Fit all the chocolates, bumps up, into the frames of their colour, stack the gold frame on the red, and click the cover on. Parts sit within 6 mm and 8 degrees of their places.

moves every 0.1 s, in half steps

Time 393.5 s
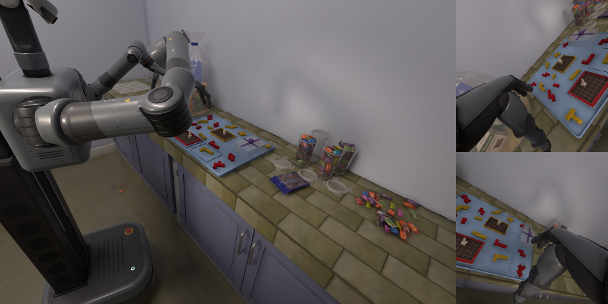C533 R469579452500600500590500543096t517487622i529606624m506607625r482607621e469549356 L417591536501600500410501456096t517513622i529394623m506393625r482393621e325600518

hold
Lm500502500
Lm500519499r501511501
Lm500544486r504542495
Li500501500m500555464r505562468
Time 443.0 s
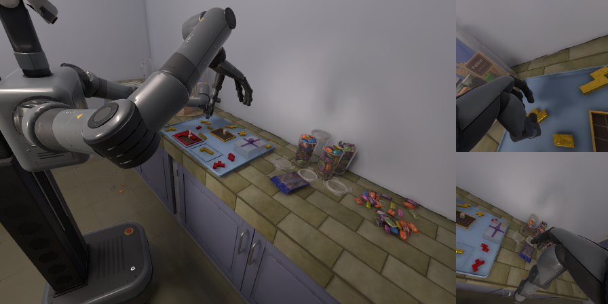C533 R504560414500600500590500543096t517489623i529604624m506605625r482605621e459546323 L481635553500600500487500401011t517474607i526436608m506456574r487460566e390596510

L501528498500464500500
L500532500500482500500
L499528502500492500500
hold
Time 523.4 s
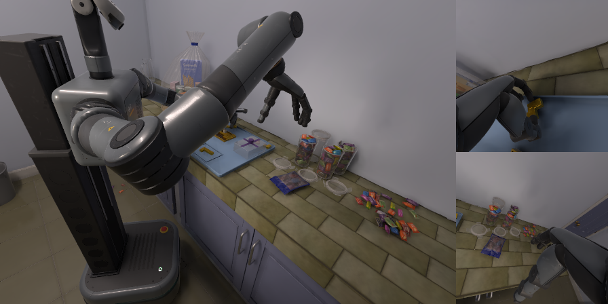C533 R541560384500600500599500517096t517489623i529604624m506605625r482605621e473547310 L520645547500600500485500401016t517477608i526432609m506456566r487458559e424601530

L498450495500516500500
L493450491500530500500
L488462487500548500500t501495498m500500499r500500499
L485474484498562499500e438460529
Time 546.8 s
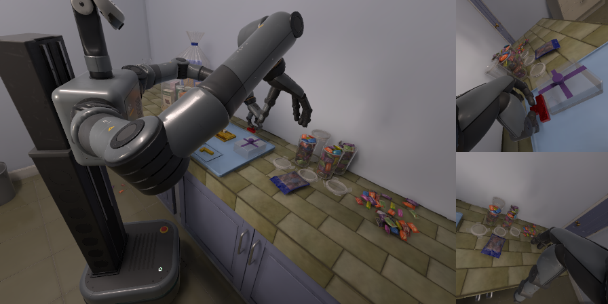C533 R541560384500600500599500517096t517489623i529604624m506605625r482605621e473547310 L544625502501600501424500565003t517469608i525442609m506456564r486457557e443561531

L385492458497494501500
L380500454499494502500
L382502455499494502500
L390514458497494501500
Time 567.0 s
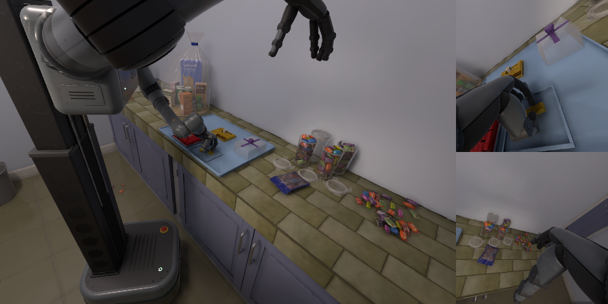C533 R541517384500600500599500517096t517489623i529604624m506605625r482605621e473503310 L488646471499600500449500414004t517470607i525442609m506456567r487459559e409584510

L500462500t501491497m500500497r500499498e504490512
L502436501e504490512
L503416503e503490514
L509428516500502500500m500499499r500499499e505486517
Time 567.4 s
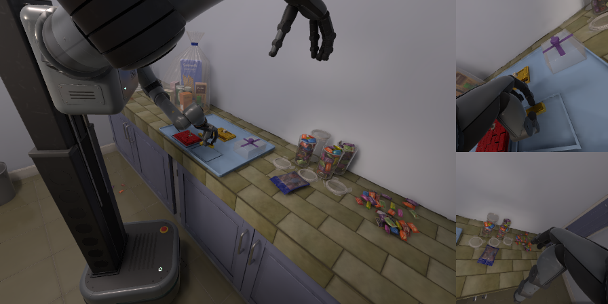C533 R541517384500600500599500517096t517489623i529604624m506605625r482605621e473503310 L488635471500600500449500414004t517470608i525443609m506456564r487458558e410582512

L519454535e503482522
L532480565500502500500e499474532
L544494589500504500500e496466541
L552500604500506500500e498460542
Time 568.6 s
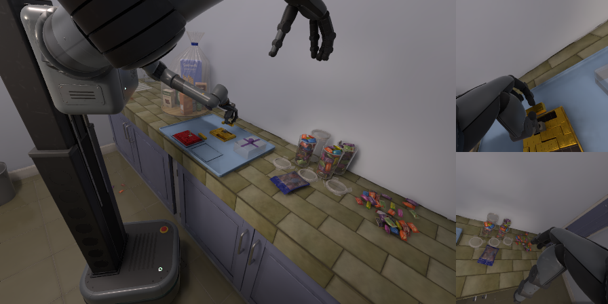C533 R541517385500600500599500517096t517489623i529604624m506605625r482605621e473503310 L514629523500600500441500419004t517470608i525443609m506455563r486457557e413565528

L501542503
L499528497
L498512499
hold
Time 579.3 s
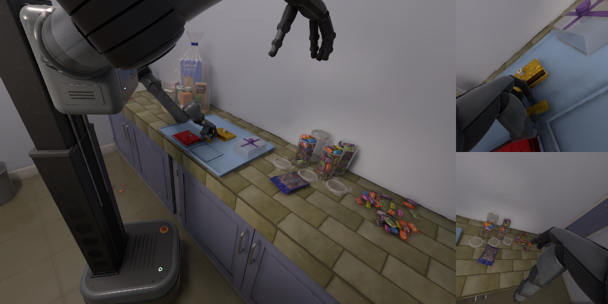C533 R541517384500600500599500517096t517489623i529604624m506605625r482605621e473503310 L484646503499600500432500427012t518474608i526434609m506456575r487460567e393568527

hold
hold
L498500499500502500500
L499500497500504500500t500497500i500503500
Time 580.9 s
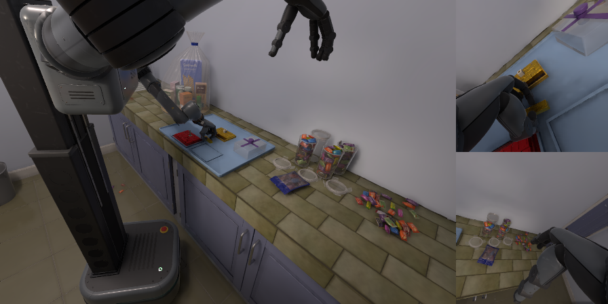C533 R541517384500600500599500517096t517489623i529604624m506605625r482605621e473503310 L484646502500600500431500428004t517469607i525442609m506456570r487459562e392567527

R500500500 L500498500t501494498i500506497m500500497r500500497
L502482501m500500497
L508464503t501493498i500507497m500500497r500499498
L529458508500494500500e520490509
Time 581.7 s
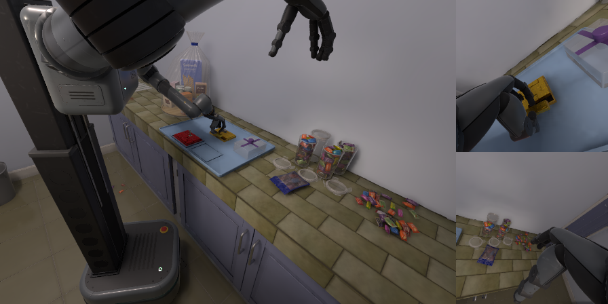C533 R541517384500600500599500517096t517489623i529604624m506605625r482605621e473503310 L499637507500600500439500421004t517469608i525442609m506455564r487458557e403569527

L529518508500494500500
L509514503t501493497m500500499r500499499
hold
L500498500
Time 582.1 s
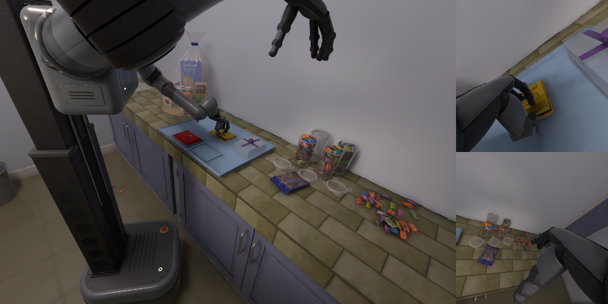C533 R541517384500600500599500517096t517489623i529604624m506605625r482605621e473503310 L503640508500600500441499419004t517469608i525442609m506455564r486458557e407571525

hold
L500500500
L498502499
L497506501
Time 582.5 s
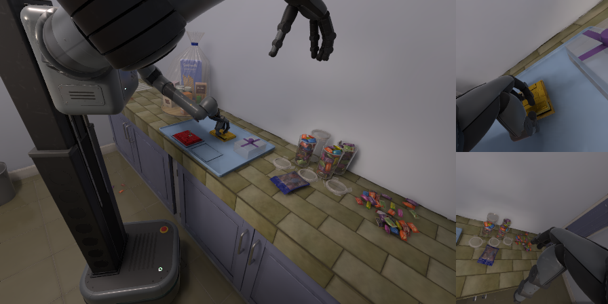C533 R541517384500600500599500517096t517489623i529604624m506605625r482605621e473503310 L503640508500600500441500419004t517469608i525442609m506455563r486457556e407571525

L498508499
L500508500
L501508504
L499504508
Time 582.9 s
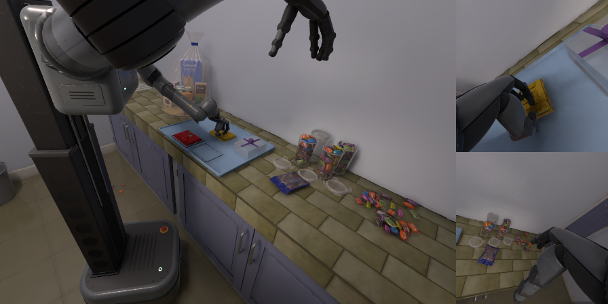C533 R541517384500600500599500517096t517489623i529604624m506605625r482605621e473503310 L503641508500600500441500419004t517469608i525442609m506455563r486457556e407572524

L498504510
L500504506
L499506502
L501506498
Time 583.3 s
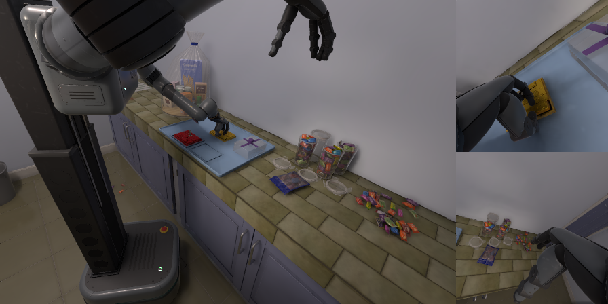C533 R541517384500600500599500517096t517489623i529604624m506605625r482605621e473503310 L503643510500600500441500419004t517469608i525442609m506455563r486457556e406572524

L501504496
hold
hold
L498500499
Lt501497499i500503499
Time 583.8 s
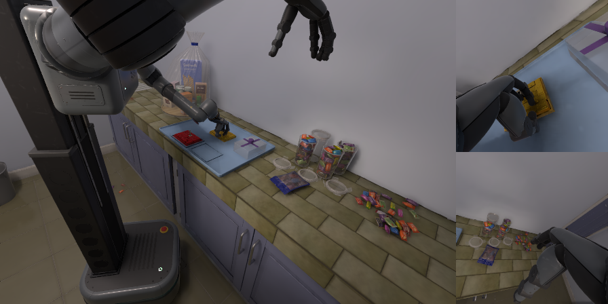C533 R541517384500600500599500517096t517489623i529604624m506605625r482605621e473503310 L503643509500600500441500419004t517469608i525442609m506455563r486457556e406572524

L500500500t500501500i500499500
hold
Lt500502500i500498500
Lt500504500i501494500m500501504r500501503
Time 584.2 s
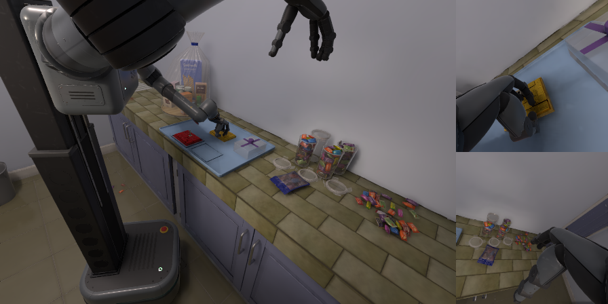C533 R541517384500600500599500517096t517489623i529604624m506605625r482605621e473503310 L503643509500600500441500419005t517470608i525441609m506455563r486457556e406572524

Lt500502500m500500506r500502506
Lm500500506r500503507
Lt500499500m500500506r500501506
Lm500501505r500500504
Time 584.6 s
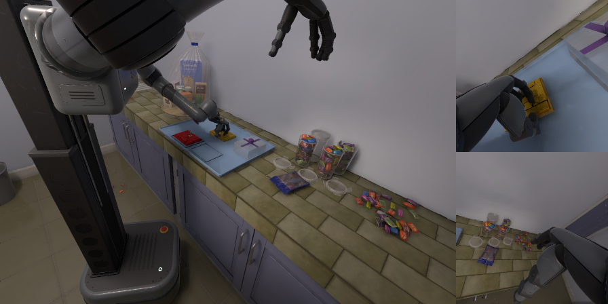C533 R541517384500600500599500517096t517489623i529604624m506605625r482605621e473503310 L503643509500600500441500419010t517472608i526436609m506455571r487460564e406572524

Lm500501504r500500503
L500486500
L500464500r500500501
L500442500
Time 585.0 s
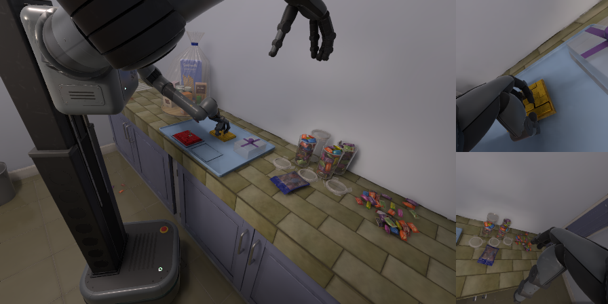C533 R541517384500600500599500517096t517489623i529604624m506605625r482605621e473503310 L503640509500600500441500419009t517471608i526436609m506456574r487460567e406571525

L500426500e499472521
L502436501e502474518
L502464501
L500488500
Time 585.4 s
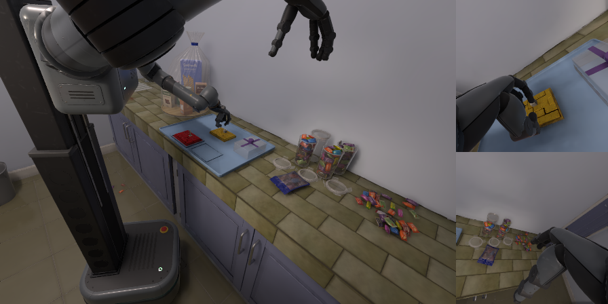C533 R541517384500600500599500517096t517489623i529604624m506605625r482605621e473503310 L503627509500600500441500419009t517471608i526436609m506456574r487460567e406566528

hold
hold
hold
Lt500503504i500495506m500500506
Lt499515512i501481514m500496523
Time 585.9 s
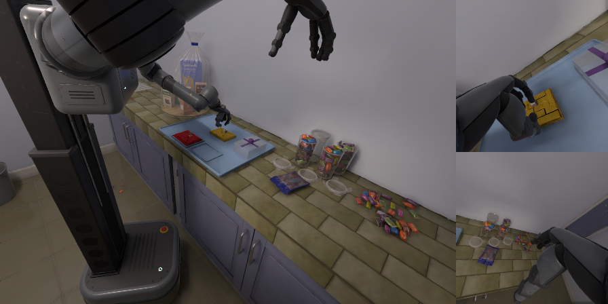C533 R541517384500600500599500517096t517489623i529604624m506605625r482605621e473503310 L503627509500600500441500419012t517473611i526432614m506457579r487460567e406566528

Lt500527515i503467514m500474542
Lt500532509i503467506m500442541
Lt501527502i502481500m500443524
Li501491498m500466505
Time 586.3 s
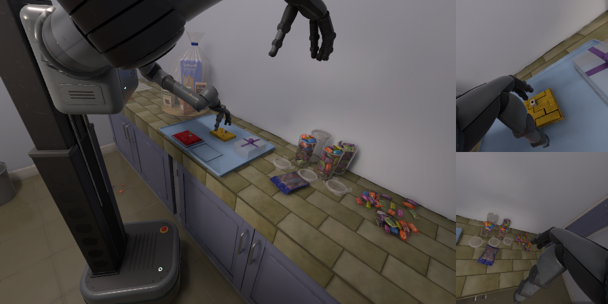C533 R541517384500600500599500517096t517489623i529604624m506605625r482605621e473503310 L503627509500600500441500419088t517506623i529397624m506407625r487460567e406566528

Li500497499m500486499
hold
Lm500497500
L499500502
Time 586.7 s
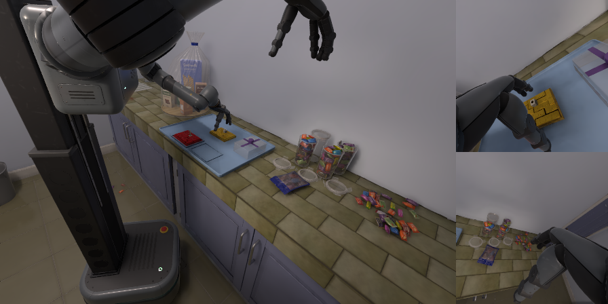C533 R541517384500600500599500517096t517489623i529604624m506605625r482605621e473503310 L503627509500600500441500419096t517513622i529394623m506393624r487460567e406566528

L502500511500506500500
L504506525500514500500
L506524541500522500500
L507544551500526500500
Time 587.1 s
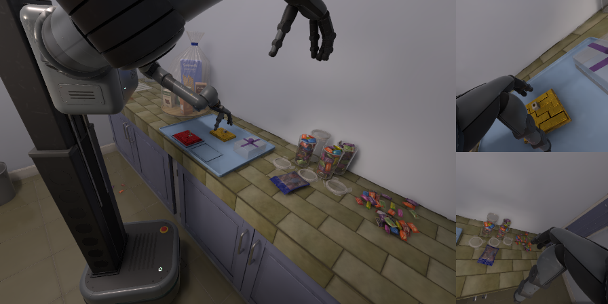C533 R541517384500600500599500517096t517489623i529604624m506605625r482605621e473503310 L504631516500600500431500427096t517513622i529394623m506393624r487460567e404563530

L505552538500520500500
L504548518
L501530504
hold
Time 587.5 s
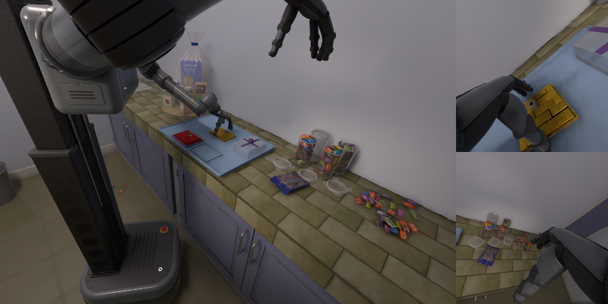C533 R541517384500600500599500517096t517489623i529604624m506605625r482605621e473503310 L505639520500600500427500432096t517513622i529394623m506393624r487460567e403564530

hold
hold
L500500500500502500500
hold
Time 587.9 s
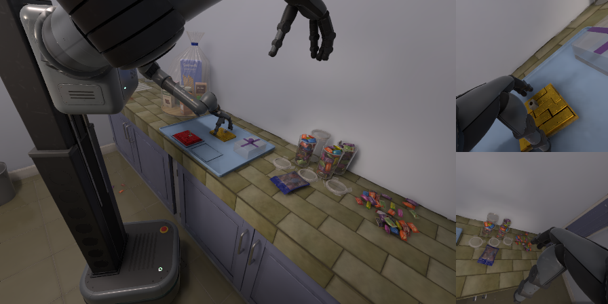C533 R541517384500600500599500517096t517489623i529604624m506605625r482605621e473503310 L505639520500600500427500432096t517513622i529394623m506393624r487460567e403564530

L500500500500500500500
hold
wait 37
L502506501
L502512501
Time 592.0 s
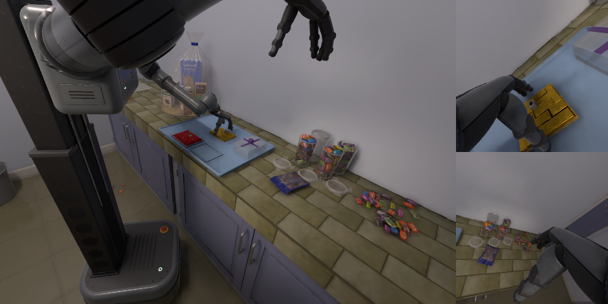C533 R541517384500600500599500517096t517489623i529604624m506605625r482605621e473503310 L505640520500600500427500432096t517513622i529394623m506393624r487460567e403565529

L500516500
L500516500
L500514500
L500510500e504500501
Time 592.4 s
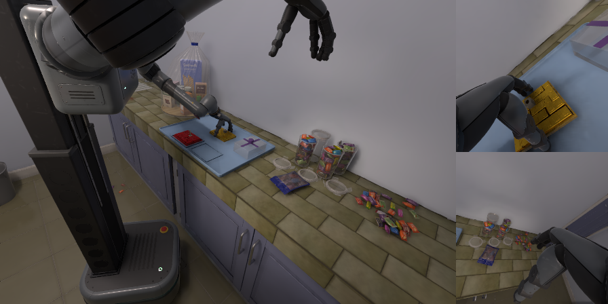C533 R541517384500600500599500517096t517489623i529604624m506605625r482605621e473503310 L505643520500600500427500432096t517513622i529394623m506393624r487460567e404566528

L500506500
L500502500
hold
Lt500491501i499507501m500503500
Lt500489501i499510501m500505500
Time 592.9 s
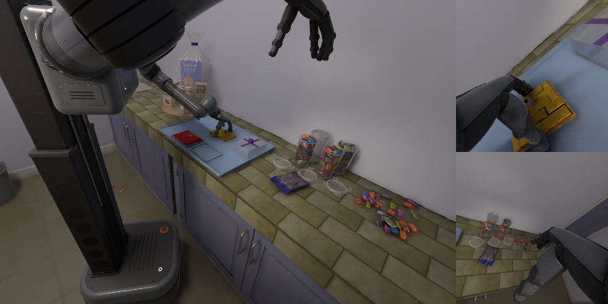C533 R541517384500600500599500517096t517489623i529604624m506605625r482605621e473503310 L505644520500600500427500432096t517512622i529394623m506393624r487460567e404566529

Lt499490501i499508501m500505500
L500500500t499497501i500502501m500505500
Lt500491502i499507502m500503501
Lt501479502i499513502m500507501r500500498
Lt501468501i499517502m500512501r500500497
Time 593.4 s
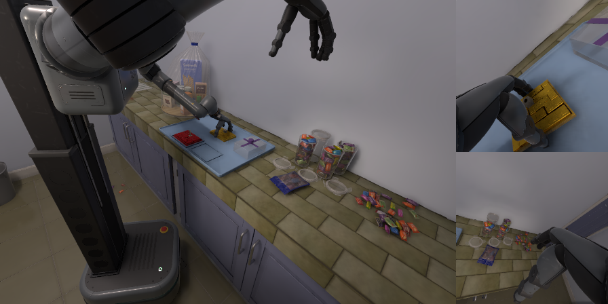C533 R541517384500600500599500517096t517489623i529604624m506605625r482605621e473503310 L505644520500600500427500432093t517507623i529398624m506398625r487460567e404566529

Lt501466500i499519502m500514500r500500497
Lt502467501r500500497
Lr500500497
Lr500500497
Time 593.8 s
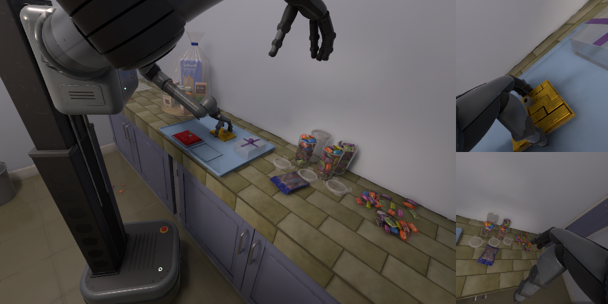C533 R541517384500600500599500517096t517489623i529604624m506605625r482605621e473503310 L505644519500600500427500432091t516506623i529399624m506398625r487460563e404566529

hold
Lr500500497
L500498500
L500482500
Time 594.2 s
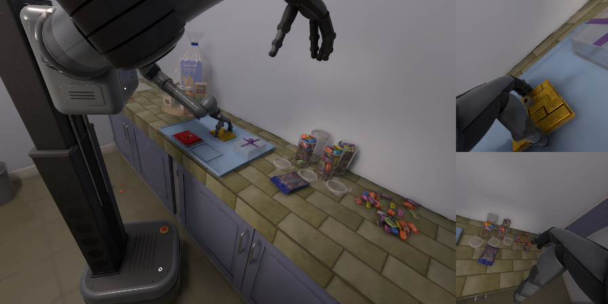C533 R541517384500600500599500517096t517489623i529604624m506605625r482605621e473503310 L505644519499600500427499432091t516506623i529399624m506398625r487460559e404566529

L496462499r500499498
L479448494
L457442484
L432450475t503467501r500498499
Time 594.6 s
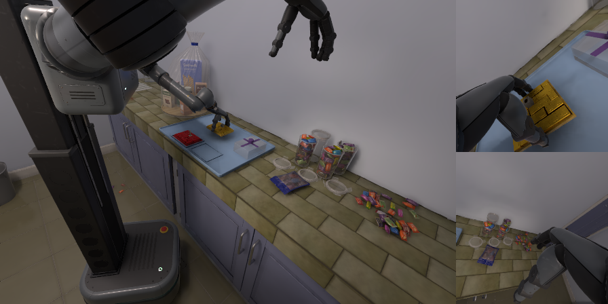C533 R541517384500600500599500517096t517489623i529604624m506605625r482605621e473503310 L498632517500600500427500432091t516506623i529399624m506398624r487459557e399561532

L415464471e442452519
L405478468e439452514
L402486464e440454508
L400494464e439456503
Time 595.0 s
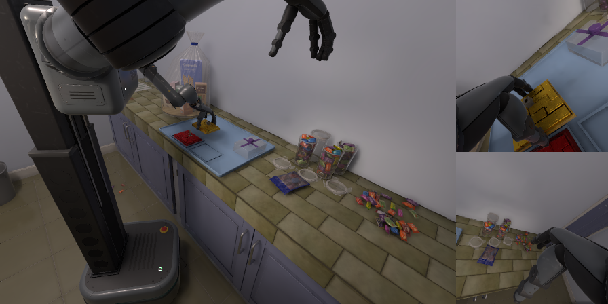C533 R541517384500600500599500517096t517489623i529604624m506605625r482605621e473503310 L480628511500600500427500432091t516506623i529399624m506399624r486457556e386550535

L403498467e449456500
L407500468e454458498
L417502472e461462496
L442506479e474478497
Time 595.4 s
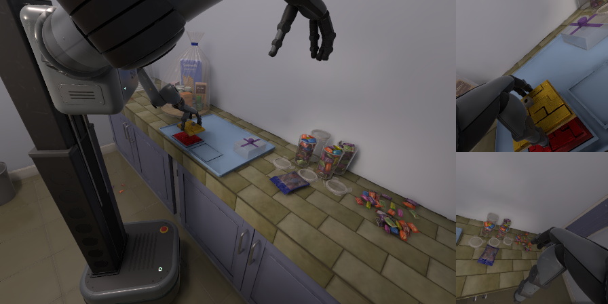C533 R541517384500600500599500517096t517489623i529604624m506605625r482605621e473503310 L460628504500600501427501432091t516506623i529399624m506399624r486457556e375541535

L466508488
L485506495
Lt503473500i499516502m500511501
Lt501476494i498524498m500519498
